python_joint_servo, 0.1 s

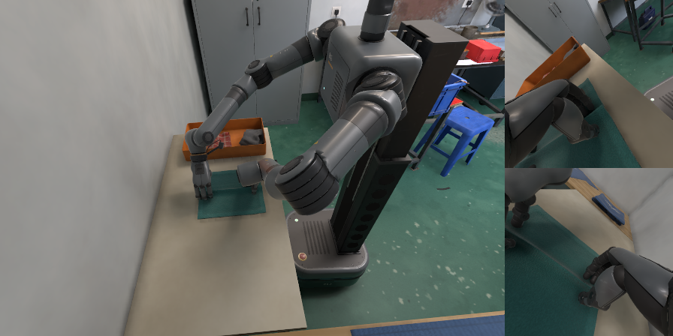R joints 65 16 -77 58 103 -47 -55, 574 92 18, 0 0 -100, -8 100 0, 25, tips 17 24 124, 25 66 125, 6 66 124, -14 66 121. L joints 67 63 -109 121 66 -16 -9, 394 76 18, 0 0 -100, -7 100 0, 27, tips 16 -23 123, 25 -68 124, 6 -66 124, -14 -64 121. Torso joints 716. Base. Camera 376 719 780, 2 -70 -71, -100 2 -4
right.servo_j([1.139, 0.283, -1.350, 1.010, 1.803, -0.827, -0.968])
right.gripper.move(0.025)
right.move_thumb(0.017, 0.024, 0.124)
right.move_index(0.025, 0.066, 0.125)
right.move_middle(0.006, 0.066, 0.124)
right.move_ring(-0.014, 0.066, 0.121)
left.servo_j([1.172, 1.103, -1.906, 2.114, 1.148, -0.274, -0.165])
left.gripper.move(0.027)
left.move_thumb(0.016, -0.023, 0.123)
left.move_index(0.025, -0.068, 0.124)
left.move_middle(0.006, -0.066, 0.124)
left.move_ring(-0.014, -0.064, 0.121)
torso.move(0.716)
base.move(0.000, 0.000, 0.000)

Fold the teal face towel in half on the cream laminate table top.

right.servo_j([1.134, 0.273, -1.347, 0.991, 1.807, -0.831, -0.982])
right.gripper.move(0.016)
right.move_thumb(0.017, 0.028, 0.123)
right.move_index(0.025, 0.061, 0.125)
right.move_middle(0.006, 0.062, 0.125)
right.move_ring(-0.014, 0.062, 0.121)
left.servo_j([1.178, 1.099, -1.914, 2.108, 1.163, -0.273, -0.176])
left.gripper.move(0.021)
left.move_thumb(0.017, -0.027, 0.123)
left.move_index(0.025, -0.064, 0.124)
left.move_middle(0.006, -0.064, 0.124)
left.move_ring(-0.014, -0.059, 0.121)
